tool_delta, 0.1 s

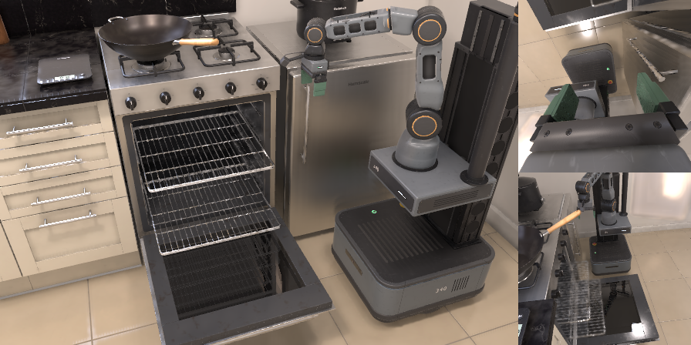R 177 715 1535, 0 100 0, -32 0 95, 94. Camera 1584, 0 57 82, 100 1 0

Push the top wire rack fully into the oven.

R500500520
